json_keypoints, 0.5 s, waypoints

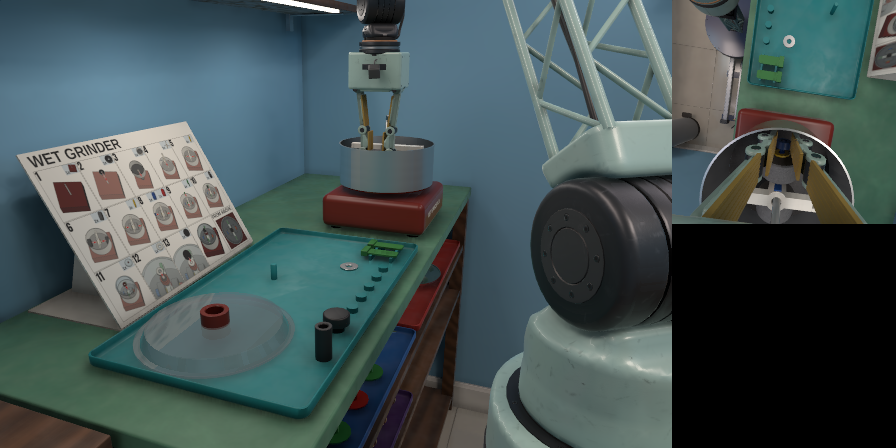R 477 -622 168, 0 0 -100, 100 2 0, 26. Base. Camera 118 536 408, 35 -88 -31, -93 -37 0
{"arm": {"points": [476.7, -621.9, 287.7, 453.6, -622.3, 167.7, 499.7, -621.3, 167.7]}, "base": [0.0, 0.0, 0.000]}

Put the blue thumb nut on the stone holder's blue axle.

{"arm": {"points": [476.9, -633.5, 287.3, 458.2, -633.8, 167.4, 495.4, -632.9, 167.3]}}
